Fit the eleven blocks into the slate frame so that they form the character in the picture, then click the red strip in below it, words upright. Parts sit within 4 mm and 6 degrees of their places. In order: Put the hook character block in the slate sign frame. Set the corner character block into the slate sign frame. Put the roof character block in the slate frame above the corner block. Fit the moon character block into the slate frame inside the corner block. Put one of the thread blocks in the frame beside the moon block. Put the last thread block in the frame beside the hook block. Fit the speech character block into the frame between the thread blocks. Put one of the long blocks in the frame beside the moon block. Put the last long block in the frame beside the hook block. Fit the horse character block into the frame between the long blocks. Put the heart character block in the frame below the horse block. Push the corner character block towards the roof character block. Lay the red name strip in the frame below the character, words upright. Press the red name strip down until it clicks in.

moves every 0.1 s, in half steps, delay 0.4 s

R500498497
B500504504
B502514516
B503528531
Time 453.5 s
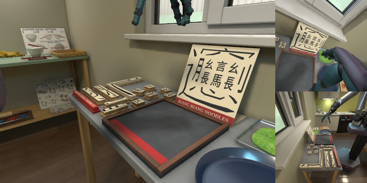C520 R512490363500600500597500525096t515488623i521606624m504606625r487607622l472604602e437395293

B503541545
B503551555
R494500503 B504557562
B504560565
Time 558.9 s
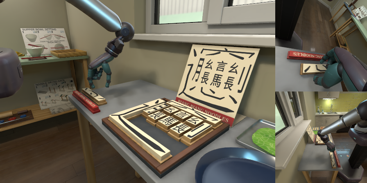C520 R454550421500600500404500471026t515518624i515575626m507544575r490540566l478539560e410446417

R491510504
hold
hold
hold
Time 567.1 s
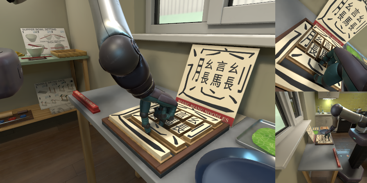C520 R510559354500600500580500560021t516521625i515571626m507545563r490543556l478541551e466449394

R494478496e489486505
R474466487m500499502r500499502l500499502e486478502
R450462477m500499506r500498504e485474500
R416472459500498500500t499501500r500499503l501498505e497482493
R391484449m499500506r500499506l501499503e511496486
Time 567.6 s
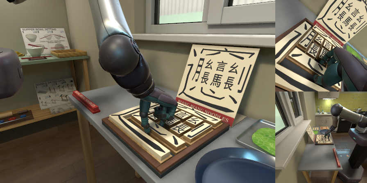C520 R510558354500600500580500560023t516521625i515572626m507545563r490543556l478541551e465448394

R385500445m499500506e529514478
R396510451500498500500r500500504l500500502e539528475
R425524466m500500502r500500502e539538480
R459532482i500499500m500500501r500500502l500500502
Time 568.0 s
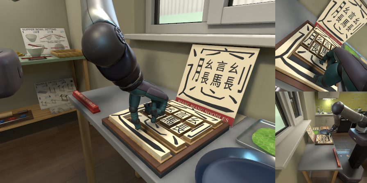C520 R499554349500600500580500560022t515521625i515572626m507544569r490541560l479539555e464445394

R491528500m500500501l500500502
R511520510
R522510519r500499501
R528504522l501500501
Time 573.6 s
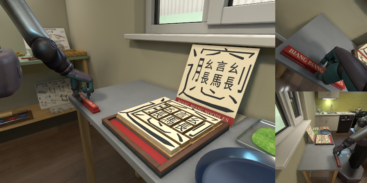C520 R440562415500600500578500563008t515530625i515561626m506544574r490540566l479539559e377435405

Rm500500497r500500497l500500498
R501498497t502519494m500500497r500500497l500500498
R501488497
R503474497m500500497r500501497l500501498
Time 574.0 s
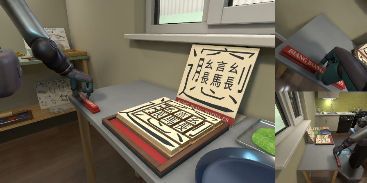C520 R440562415500600500578500563007t515530624i515561626m506544570r490540562l479539556e377435405

R509452487e507452468
R519436474502500499500m500500497l500501498
R539428451504500498500m500500497r499501498l500501498
R559432427503500497500
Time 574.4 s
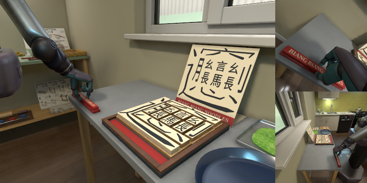C520 R440561415500600500578500562007t515530624i515561626m506544567r490540559l479540554e377434404

R578448405505500496500
R589464391505500496500m500501499r500502499e614490523
R596480382505500496500
R596490377505500496500
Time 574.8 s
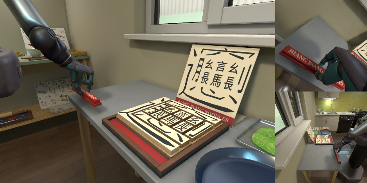C520 R446550409501600501578499563007t515530624i515561626m506544563r490541557l478541551e383423398

R597496375505500496500e680558548
R597500375505502496500e693568533
R596500373505502496500e700574510
R597500375506502493500e701572483
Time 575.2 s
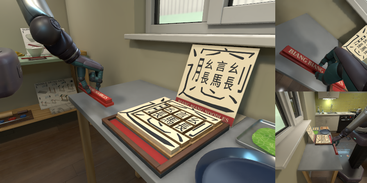C520 R461546391504600503578495563008t515530624i515561626m506545562r490543556l478541551e404424403

R599502374e692570459
R595504375504500494500e679568438
R587516383505500496500e661568433
R575526400505500496500e636568432
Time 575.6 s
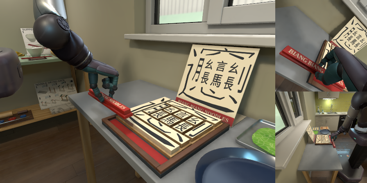C520 R476546372507600505578491562008t515530624i515561626m506545562r490543556l478541551e435435407

R553532428
R532530455
R515520475
hold
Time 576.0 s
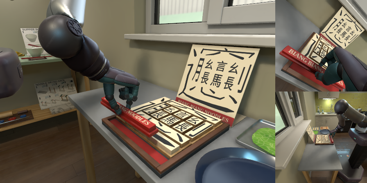C520 R491548354510599508578487562008t515530624i515561626m506545562r490543556l478541551e461446397

hold
hold
hold
R497502497505502491500
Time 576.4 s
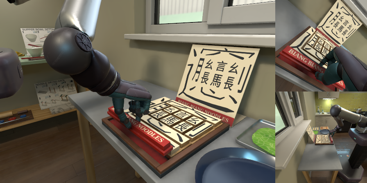C520 R495552348510599509577486562008t515530624i515561626m506545562r490543556l478541551e469451392

R494506496510502482500
R489512496514502474500
R487516495517502470500
R489518494514502474500
R491518495510502482500
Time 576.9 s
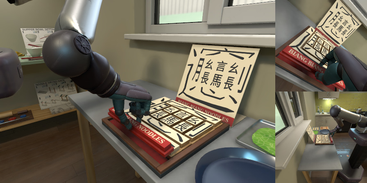C520 R495553348514598510577482561008t515530624i515561626m506545562r490543556l478541551e471452391

R495516498
R495514502
R495510504503500501500
R495508502503500503500e502510504
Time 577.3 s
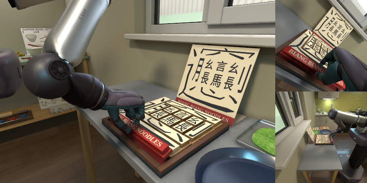C520 R494555348528594517574467558008t515530624i515561626m506545562r490543556l478541551e479460384

R498506501502500505500
R499506498501500508500
R501504497498500510500
R501502497496500511500
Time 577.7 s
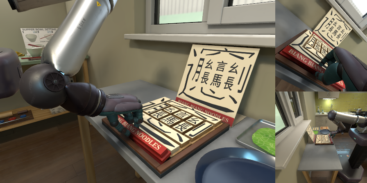C520 R494557348529594519574466558008t515530624i515561626m506545562r490543556l478541551e480462383

R502500499493500510500
R502500499494500507500t503515495i504479492
hold
hold
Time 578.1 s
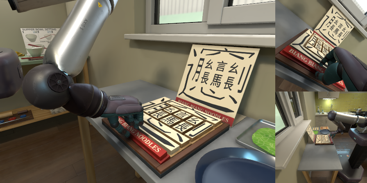C520 R494558348524595518576470558007t515532624i515563626m506545562r490543556l478541551e479462384

hold
hold
Rt501507499i501489497
Rt499500500i499500500
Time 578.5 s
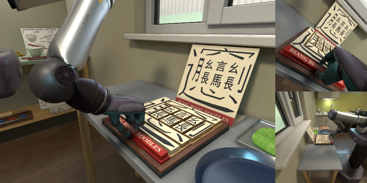C520 R494558348521597516577474559006t516533623i516563627m506545562r490543556l478541551e477460386

Rt500498500i500502500
Rt500496500i500504500
Rt500496500i500505500
hold
Rt500498500
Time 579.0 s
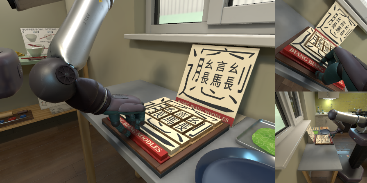C520 R494558348521597516577474559008t515532624i516564627m506545562r490543556l478541551e477460386

Ri499506500
hold
Ri499507500
R500494500i499508501
R500488500
R497480499494500507500t500501500i499508501
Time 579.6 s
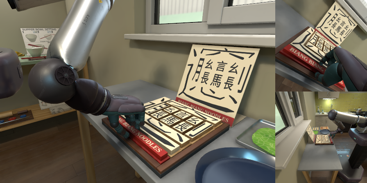C520 R494559348521596516577474559012t515528623i516565626m506545562r490543556l478541551e478460386

R493474494486500517500t501502500i500508501
R489476490479498527500t500501500i500502500m500499503r500498502l500499501
R485484487474498534500t500499500i500496499m500498507r500499504l500499503e438454548
R488494488477498530500t500498501i500494499m500499508r500497505l501497504e447472544
R492504493483500521500m500499507r500499506l501499505
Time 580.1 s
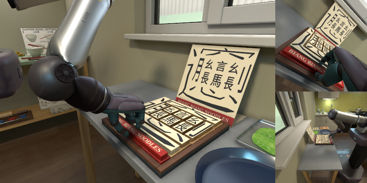C520 R494557348519597515577476559016t515528623i515572626m506545562r490543556l478541551e475457388

R495512494t500499501i500497500m500500505
R498514496m500500502r500500504l500500502
R499514498m500501502l500500502
R499516498i499499500r500500502
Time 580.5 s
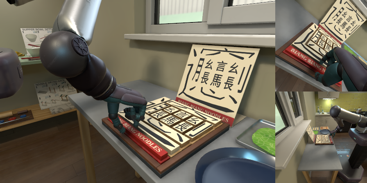C520 R491555346503600503579496562014t515528624i516569626m506543570r490540560l479539554e467451394

R498520496l500500502
R498520496i499500500r500500501
R496522495i499501500
hold
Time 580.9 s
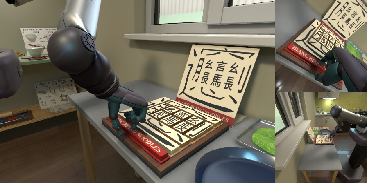C520 R491556346500600501579499561013t515527625i516567625m506543573r490540565l479539558e467452395

Ri499502501
hold
hold
R496510495i500503502
